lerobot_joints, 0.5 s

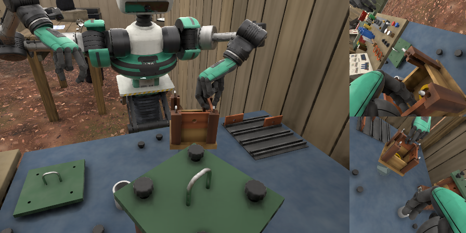R joints 132 89 -89 121 115 -80 -22, 405 -281 294, 13 -7 -99, 54 84 1, 44, tips 15 17 125, 23 76 126, 7 76 125, -10 40 66, -22 39 60. L joints 112 45 -89 87 124 -71 -67, 548 101 218, 23 -5 -97, 23 97 1, 6, tips 14 -35 125, 24 -56 126, 6 -57 125, -10 -43 56, -22 -42 51. Torso joints 197. Base. Camera 1057 -170 513, -82 26 -51, 30 95 0
{"right_j1.pos": 132.3, "right_j2.pos": 89.3, "right_j3.pos": -88.9, "right_j4.pos": 121.4, "right_j5.pos": 115.2, "right_j6.pos": -79.6, "right_j7.pos": -22.4, "right_grip.pos": 46, "right_thumb_x.pos": 14.9, "right_thumb_y.pos": 17.0, "right_thumb_z.pos": 124.7, "right_index_x.pos": 23.5, "right_index_y.pos": 76.2, "right_index_z.pos": 125.7, "right_middle_x.pos": 6.6, "right_middle_y.pos": 76.3, "right_middle_z.pos": 125.3, "right_ring_x.pos": -9.7, "right_ring_y.pos": 40.3, "right_ring_z.pos": 66.2, "right_little_x.pos": -21.6, "right_little_y.pos": 39.3, "right_little_z.pos": 59.5, "left_j1.pos": 111.7, "left_j2.pos": 45.2, "left_j3.pos": -88.9, "left_j4.pos": 87.5, "left_j5.pos": 124.1, "left_j6.pos": -70.9, "left_j7.pos": -67.1, "left_grip.pos": 6, "left_thumb_x.pos": 14.4, "left_thumb_y.pos": -35.4, "left_thumb_z.pos": 124.9, "left_index_x.pos": 24.5, "left_index_y.pos": -56.0, "left_index_z.pos": 125.7, "left_middle_x.pos": 5.9, "left_middle_y.pos": -57.0, "left_middle_z.pos": 125.5, "left_ring_x.pos": -9.8, "left_ring_y.pos": -42.5, "left_ring_z.pos": 55.8, "left_little_x.pos": -22.2, "left_little_y.pos": -41.5, "left_little_z.pos": 50.6, "t1.pos": 197.0, "forward.pos": 0.0, "left.pos": 0.0, "turn_left.pos": 0.0}

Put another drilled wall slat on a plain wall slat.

{"right_j1.pos": 132.3, "right_j2.pos": 89.3, "right_j3.pos": -88.9, "right_j4.pos": 121.5, "right_j5.pos": 115.2, "right_j6.pos": -79.6, "right_j7.pos": -22.3, "right_grip.pos": 46, "right_thumb_x.pos": 14.9, "right_thumb_y.pos": 17.0, "right_thumb_z.pos": 124.7, "right_index_x.pos": 23.5, "right_index_y.pos": 76.3, "right_index_z.pos": 125.7, "right_middle_x.pos": 6.6, "right_middle_y.pos": 76.3, "right_middle_z.pos": 125.3, "right_ring_x.pos": -9.8, "right_ring_y.pos": 40.3, "right_ring_z.pos": 65.9, "right_little_x.pos": -21.5, "right_little_y.pos": 39.0, "right_little_z.pos": 59.1, "left_j1.pos": 116.8, "left_j2.pos": 51.1, "left_j3.pos": -87.5, "left_j4.pos": 91.4, "left_j5.pos": 122.6, "left_j6.pos": -72.3, "left_j7.pos": -56.6, "left_grip.pos": 25, "left_thumb_x.pos": 15.3, "left_thumb_y.pos": -26.5, "left_thumb_z.pos": 124.9, "left_index_x.pos": 24.4, "left_index_y.pos": -66.3, "left_index_z.pos": 125.6, "left_middle_x.pos": 5.9, "left_middle_y.pos": -66.6, "left_middle_z.pos": 125.4, "left_ring_x.pos": -9.8, "left_ring_y.pos": -39.9, "left_ring_z.pos": 60.5, "left_little_x.pos": -22.2, "left_little_y.pos": -40.4, "left_little_z.pos": 53.2, "t1.pos": 197.5, "forward.pos": -0.1, "left.pos": 0.0, "turn_left.pos": 0.0}
